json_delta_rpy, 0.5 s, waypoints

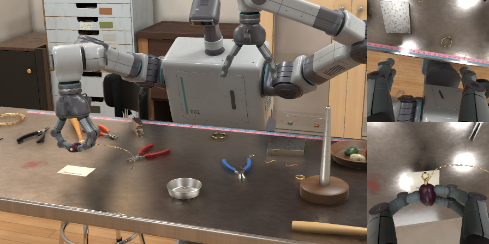R 819 -165 58, 10 9 -99, 2 100 9, 23, tips 0 -22 130, 12 18 131, -12 19 131. L 410 190 188, 0 0 -100, 10 -99 0, 126, tips 0 75 146, 12 -74 147, -12 -74 147. Camera 2113 617 617, -89 -33 -31, -34 94 -3

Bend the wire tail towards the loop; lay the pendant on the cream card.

{"right": {"position": {"x": -0.1, "y": -0.6, "z": -36.3}, "rotation": {"roll": -1.9, "pitch": 2.8, "yaw": 0.0}, "grip": 0.07, "thumb": {"thumb_x": 0.0, "thumb_y": 11.8, "thumb_z": -5.5}, "index": {"index_x": 0.0, "index_y": -10.4, "index_z": -5.7}, "middle": {"middle_x": 0.0, "middle_y": -10.8, "middle_z": -4.7}}, "left": {"position": {"x": 0.4, "y": 0.1, "z": -0.2}, "thumb": {"thumb_x": 0.0, "thumb_y": -0.1, "thumb_z": -0.2}}}
